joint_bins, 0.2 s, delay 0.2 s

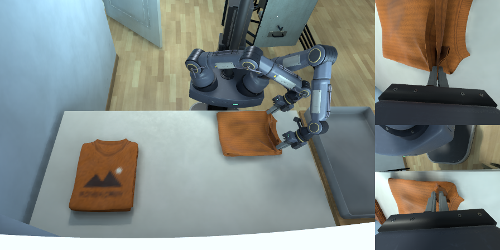R joints -67 78 8 53 -25 96 71, 265 243 52, 7 -47 -88, -13 87 -48, 7. L joints 16 31 -5 92 14 57 -21, 487 274 52, 6 -47 -88, -12 87 -48, 3. Torso joints 418. Base. Camera 1115 -173 1132, -55 -3 -84, -11 99 3

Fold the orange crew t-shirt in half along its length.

128 128 128 128 128 127 128 16 128 128 128 128 128 127 127 0 128 128 128 128
